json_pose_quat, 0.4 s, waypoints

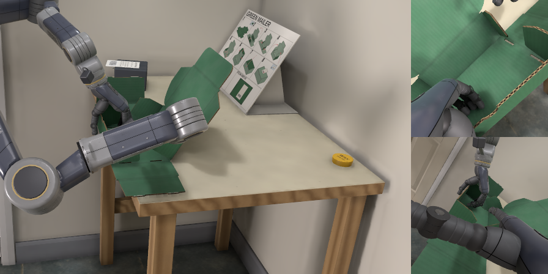R 504 -257 862, 4 29 -96, 13 95 30, 96, tips 122 1 32, 27 143 97, 4 154 102, -18 145 97, -40 123 85. L 468 -6 821, -17 4 -99, -95 25 17, 48, tips 15 -12 124, 21 -71 124, 4 -79 124, -13 -76 122, -28 -78 109. Base. Camera 99 -1253 1389, 43 81 -40, 90 -43 9
{"right": {"position": [0.504, -0.257, 0.862], "rotation": [0.010, 0.067, 0.986, 0.150], "gripper": 0.096, "thumb": [0.122, 0.001, 0.032], "index": [0.027, 0.143, 0.097], "middle": [0.004, 0.154, 0.102], "ring": [-0.018, 0.145, 0.097], "little": [-0.040, 0.123, 0.085]}, "left": {"position": [0.468, -0.006, 0.821], "rotation": [0.055, 0.608, -0.789, -0.066], "gripper": 0.048, "thumb": [0.015, -0.012, 0.124], "index": [0.021, -0.071, 0.124], "middle": [0.004, -0.079, 0.124], "ring": [-0.013, -0.076, 0.122], "little": [-0.028, -0.078, 0.109]}, "base": [0.000, 0.000, 0.000]}

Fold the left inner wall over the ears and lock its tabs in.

{"right": {"position": [0.510, -0.223, 0.858], "rotation": [0.008, 0.059, 0.981, 0.183], "thumb": [0.122, 0.000, 0.031], "index": [0.026, 0.143, 0.098], "middle": [0.005, 0.154, 0.102]}, "left": {"position": [0.466, -0.004, 0.812], "rotation": [0.060, 0.608, -0.788, -0.075], "thumb": [0.015, -0.015, 0.124], "index": [0.021, -0.072, 0.125], "middle": [0.004, -0.083, 0.125], "ring": [-0.013, -0.075, 0.122], "little": [-0.028, -0.077, 0.109]}}
